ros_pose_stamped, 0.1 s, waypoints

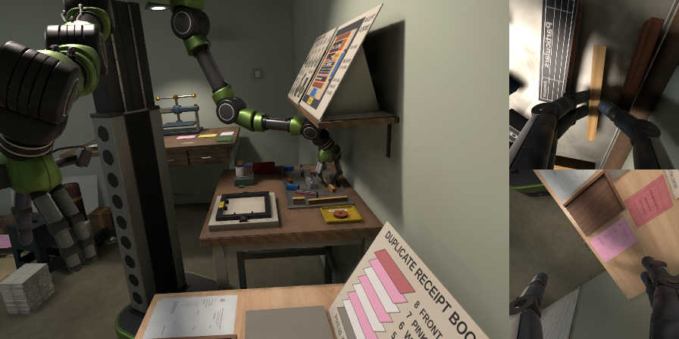R 529 -682 253, 0 0 -100, 100 0 0, 126, tips 0 -75 146, 12 74 147, -12 74 147. L 613 311 26, -4 -3 -100, 78 63 -5, 10, tips 0 14 145, 12 -13 147, -12 -13 147. Base. Camera 1013 -891 473, -50 82 -29, 86 50 -7
right_pose: {position: {x: 0.5294, y: -0.6822, z: 0.2528}, orientation: {x: -0.707, y: -0.707, z: 0.000, w: 0.001}}
right_gripper: {position: 0.1261}
right_thumb: {thumb_x: 0.0000, thumb_y: -0.0749, thumb_z: 0.1456}
right_index: {index_x: 0.0115, index_y: 0.0736, index_z: 0.1467}
right_middle: {middle_x: -0.0115, middle_y: 0.0736, middle_z: 0.1467}
left_pose: {position: {x: 0.6127, y: 0.3112, z: 0.0264}, orientation: {x: -0.431, y: -0.902, z: 0.024, w: 0.011}}
left_gripper: {position: 0.0101}
left_thumb: {thumb_x: 0.0000, thumb_y: 0.0141, thumb_z: 0.1451}
left_index: {index_x: 0.0115, index_y: -0.0132, index_z: 0.1466}
left_middle: {middle_x: -0.0115, middle_y: -0.0131, middle_z: 0.1466}
base: {forward: 0.0000, left: 0.0000, turn_left: 0.000}

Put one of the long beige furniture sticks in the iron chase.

right_pose: {position: {x: 0.5286, y: -0.6816, z: 0.2527}, orientation: {x: -0.707, y: -0.707, z: 0.000, w: 0.001}}
left_pose: {position: {x: 0.6130, y: 0.3094, z: 0.0297}, orientation: {x: -0.431, y: -0.902, z: -0.001, w: -0.002}}
left_gripper: {position: 0.0000}
left_thumb: {thumb_x: 0.0000, thumb_y: 0.0020, thumb_z: 0.1398}
left_index: {index_x: 0.0115, index_y: -0.0037, index_z: 0.1430}
left_middle: {middle_x: -0.0115, middle_y: -0.0036, middle_z: 0.1430}
base: {forward: -0.0007, left: -0.0003, turn_left: -0.001}
